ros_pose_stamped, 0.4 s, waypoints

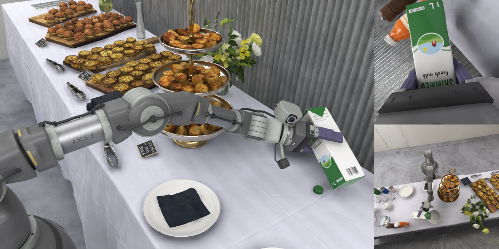R 510 -726 106, 16 -96 -22, 38 27 -88, 70. Camera -357 -519 703, 81 20 -55, 23 -97 0
pose: {position: {x: 0.5100, y: -0.7256, z: 0.1060}, orientation: {x: 0.104, y: 0.773, z: -0.597, w: 0.186}}
gripper: {position: 0.0703}

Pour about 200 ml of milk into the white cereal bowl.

pose: {position: {x: 0.5058, y: -0.7292, z: 0.0983}, orientation: {x: 0.033, y: 0.742, z: -0.659, w: 0.118}}
gripper: {position: 0.0627}
